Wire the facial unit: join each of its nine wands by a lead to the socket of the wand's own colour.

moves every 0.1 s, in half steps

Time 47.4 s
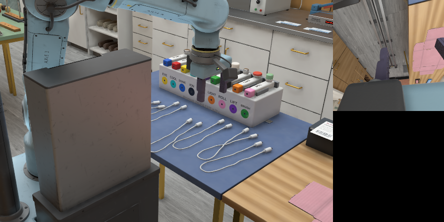C526 R523598466500600501572500569072e447531442

hold
B500500497
B500500490
B501500481
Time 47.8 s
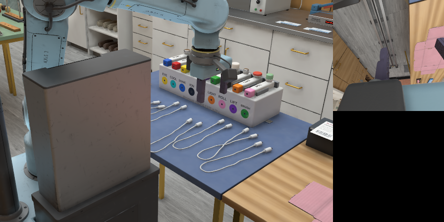C526 R523598464500600501574500568072e447531442

B501500472
B501500462
B501500453
B502500445
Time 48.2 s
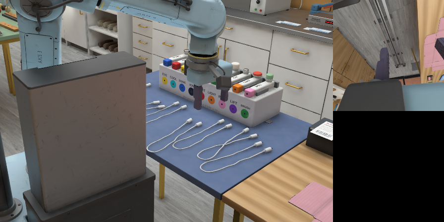C526 R520598454500600501581500558072e442531441

B502500439
B503501434
B503501428
B503500424
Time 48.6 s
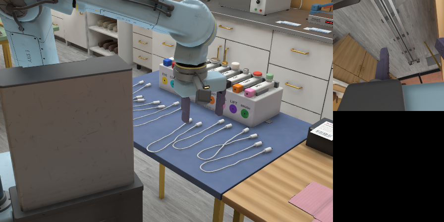C526 R512598437500600501592500540072e434531441

B502501421
B502501419
B503501419
B503502420
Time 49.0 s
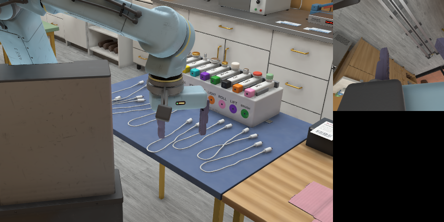C526 R499598420500600501599500517072e423531443

B502502423
B502501426
B502501430
B502502436
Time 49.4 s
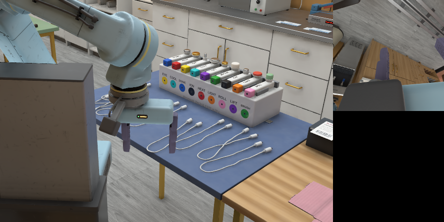C526 R483598408500600501600500495072e414531447

B501501443
B501501450
B501501458
B501501467
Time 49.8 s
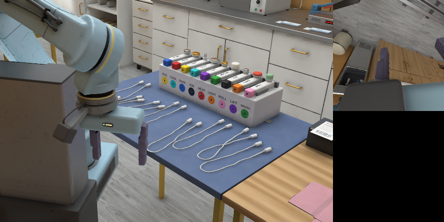C526 R471598401501600501598500480072e409531450

B500501476
B500500485
hold
hold
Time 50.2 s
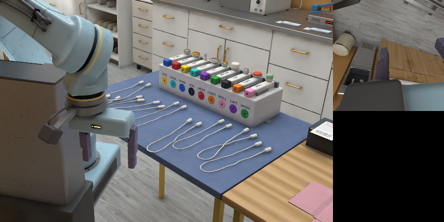C526 R468598400500600500597500476072e407531451

hold
hold
hold
R500506500
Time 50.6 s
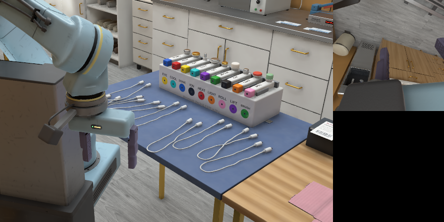C526 R468599400500600500597500477072e407531451

R500520500e500518500
R500534500e500536500
R500536500e500542502
R500530500e500534502
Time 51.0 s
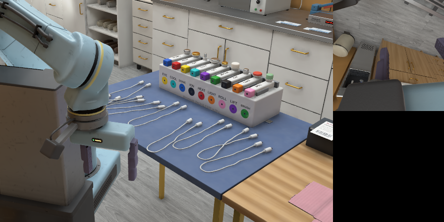C526 R468606400500600500597500477072e407537451

R500516500e500518502
hold
hold
hold
hold
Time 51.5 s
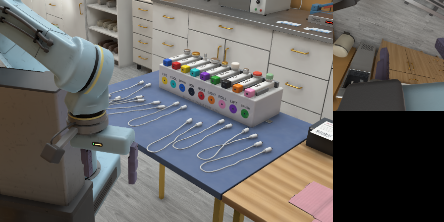C526 R468607400500600500597500477072e407539452

R512504526502502500460
R526506554503506497460
R537508576505508497460
R542510589507510496460
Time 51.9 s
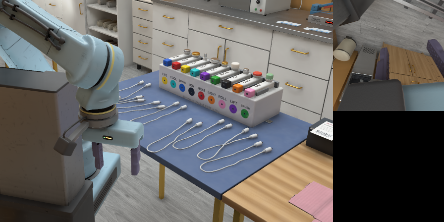C526 R473608410502600503596499473053e408537455

R546512598509510494466
R547510600509512494500
R547510600509512494500e517482531
R549510600509510494500e521482530
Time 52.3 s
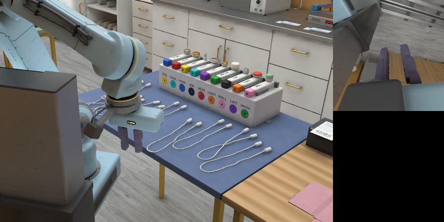C526 R483610431507599508594497465019e411533462

R549510600509510494500e522486524
R548510598509512496500
R549512600509512496500
R549512602509510494500
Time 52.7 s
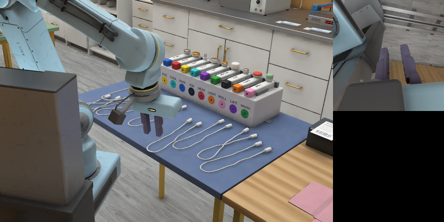C526 R494612453511598514590496457019e417530467

R547510600509510494500
R549510600509510494500
R549510600509512494500
R549510600509512494500
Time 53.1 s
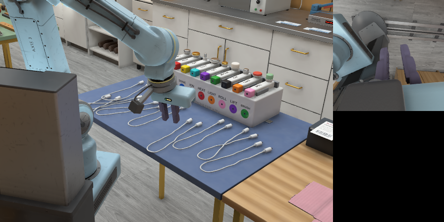C526 R504615475516597519586496449019e424528473

R549510600509510494500
R549510600509510494500
R549510602509510494500
R549510602509510494500
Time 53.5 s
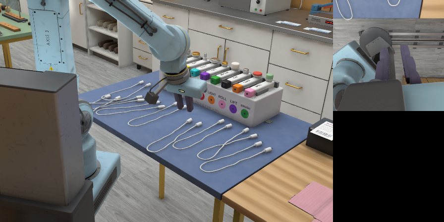C526 R515617497521595523581496442019e435525483

R549510600509512494500
R549508600509512494500
R551508601509510494500
R549510600507510494500
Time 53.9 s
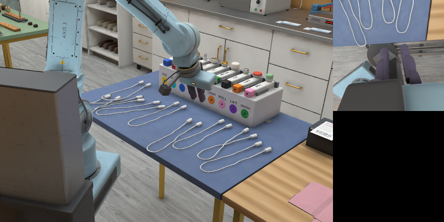C526 R526619518527593527576497435019e445525502

R549510600509510494500
R549508600509510494500
R550508600509510494500
R549508602509510494500
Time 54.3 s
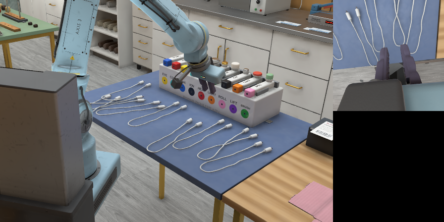C526 R537622540533590529570498429019e453529520

R549508600509512494500
R549508600509512494500
R548510598509510494500
R546508596509510494500
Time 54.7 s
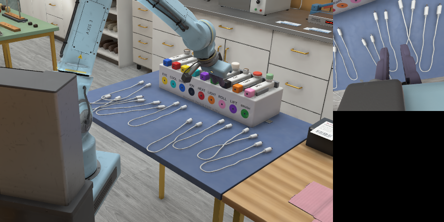C526 R547624561539587532564500423019e459535536

R542508587507510494500
R534506570505508497500
R521502538
R507498513
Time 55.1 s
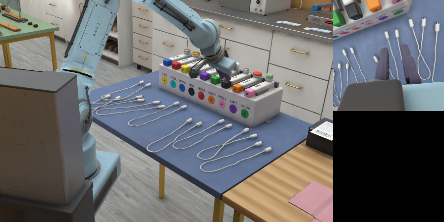C526 R554626576542585533559501419019e463542546

hold
hold
R500502500
R500508500e500508500
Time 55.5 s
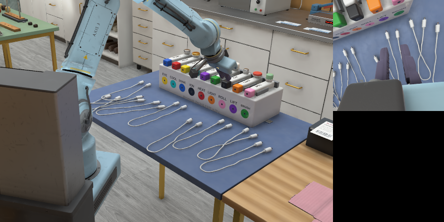C526 R554625576543584533559501420019e463542546

R500518500e498520500
R500530500e498532500
R500542500e502540500
R500552500e504544501
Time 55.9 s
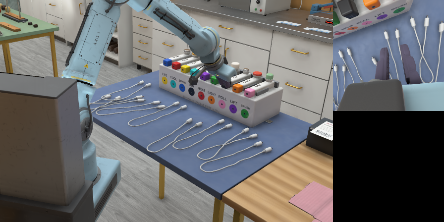C526 R554633576542584533559501420019e463548546

R502552500e504544501
R502544500e502542500
R500540500e500540498
R498540500e498540498
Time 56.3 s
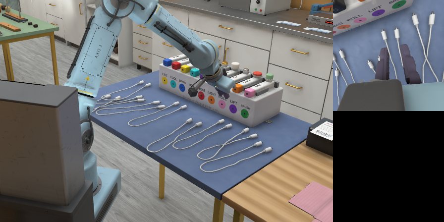C526 R554643576543584533559501420019e464557546

R500540500e498540500
R500538500e498540500
R500540500e500540500
R500540500e498540498
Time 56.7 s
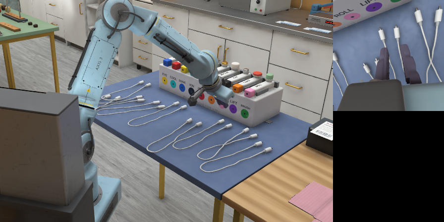C526 R554652576543584533559501420019e463566546

R500540500e498540498
R500540500e498540500
R500538500e498540500
R500528500e494538499
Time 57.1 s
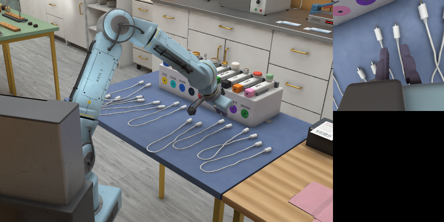C526 R554661576542584533559501420019e463575546

R500514500e493522497
Re498506498
hold
R500502500
hold
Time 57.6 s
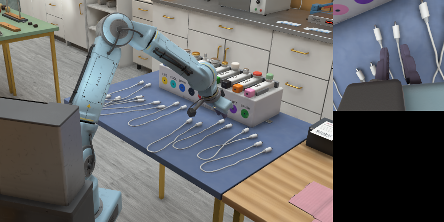C526 R554662576543584533559501420019e463578546

hold
R516508507500502498500
R541520518
R545538519500502498500
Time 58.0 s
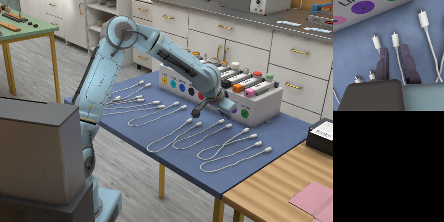C526 R560665578544584532559500419019e466581549

R529550512500502498500
R511548506
R504542501
R500526500
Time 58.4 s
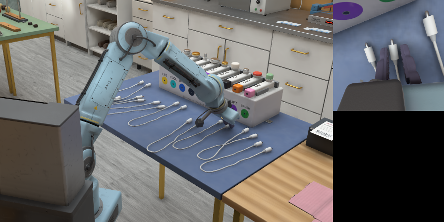C526 R563673579544584532558500419019e472586552

R500512500
hold
hold
R500500500500500500481
hold
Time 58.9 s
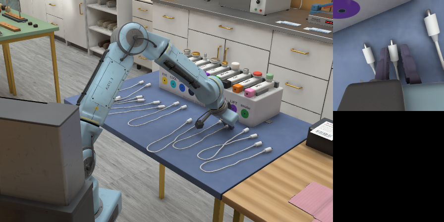C526 R563675579545584531558500418018e473586552

hold
hold
hold
hold
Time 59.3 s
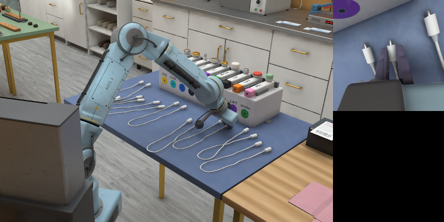C526 R563675579545584532558500418012e473586552

hold
R498488500
R497468503
R490458521500496500500
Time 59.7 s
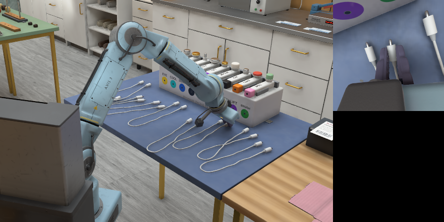C526 R562672580544584532558500419012e471585552

R479464545500492500500e467498517
R469474564500488500500
R465484573500486498500
R471490564500488498500
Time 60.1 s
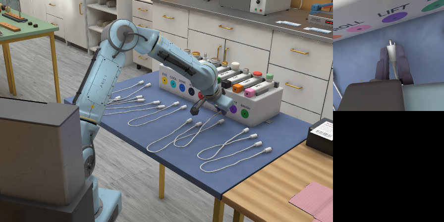C526 R557666590542584534563500423012e465585556

R475494553500490500500
R485496532
R493500514500496500500
R498500502500498500500
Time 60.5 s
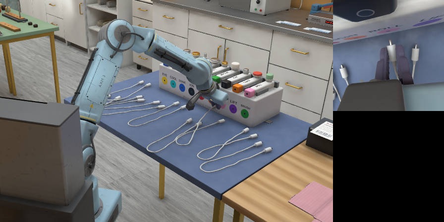C526 R553665600541584537568499427012e463586558

hold
hold
hold
hold
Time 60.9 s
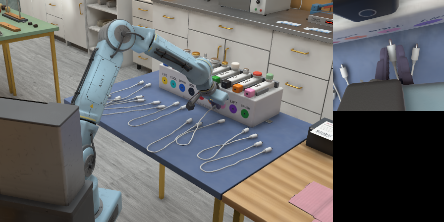C526 R553665600540584537568499427012e463586558

R507502505
R513502512502500500500
R516500515
R516498515
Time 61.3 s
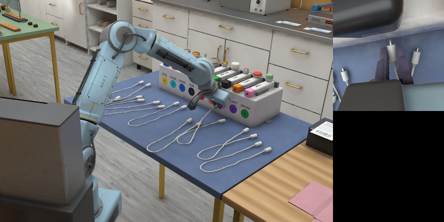C526 R555665602541583538569500427012e464588559

R516500515
R516500515
R513500513
R508500508502500498500
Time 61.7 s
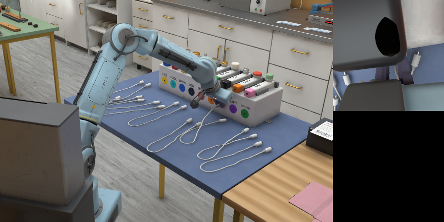C526 R557665604540584537568500427012e466590561

R503500503
R498500498
R495500497
hold
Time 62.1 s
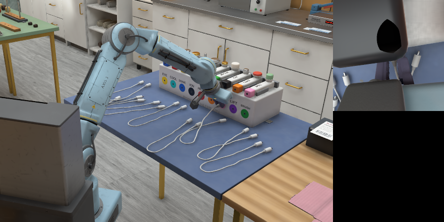C526 R557665604541583538568500427012e465589560

hold
R500500500500500500500
hold
hold
hold
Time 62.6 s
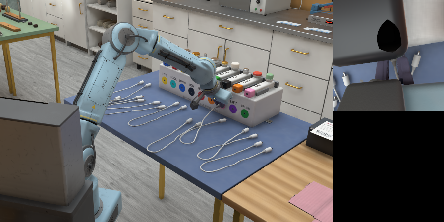C526 R557665604541583538568500427012e465589560

R500500500500500500510
R500500500500500500507
hold
hold
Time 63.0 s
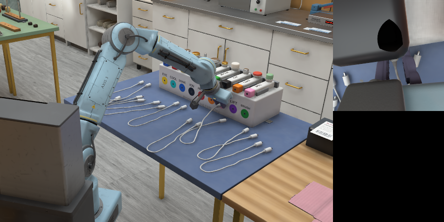C526 R557665604541583538568500427019e465589560

R495492495
R486474483498500500500
R488464466
R510478441500498500500
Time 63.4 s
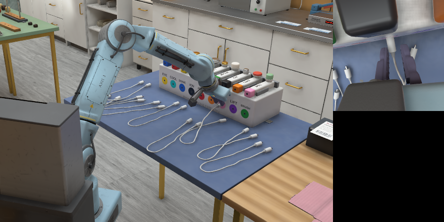C526 R555660600541583538568499427019e463585557

R532492421500496500500
R542498413498494502500
R544500412498494502500
R546502410500496500500
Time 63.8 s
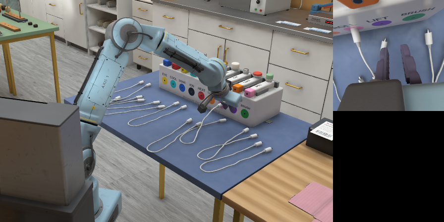C526 R563659582539584539571499430019e471581546

R541500415500496500500e535496464
R535500427498496500500
R527500447
R515500474500498500500
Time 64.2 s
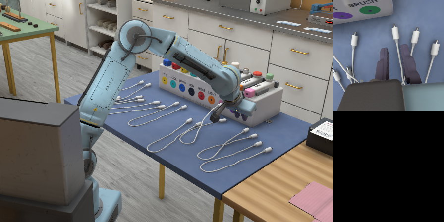C526 R570659566538584539573499431019e477581539

hold
hold
hold
R516518519
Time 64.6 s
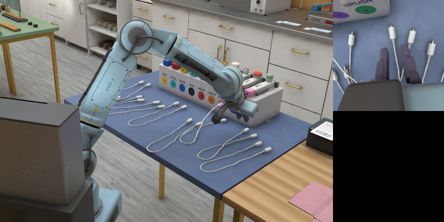C526 R571659565538584539573499432019e478581539

R530538536500502500500
R530554534
R516554517
R508550507
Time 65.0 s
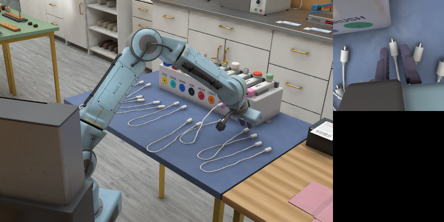C526 R577671571538584539573499431019e485588544

R501540504
R500522500
hold
hold
hold
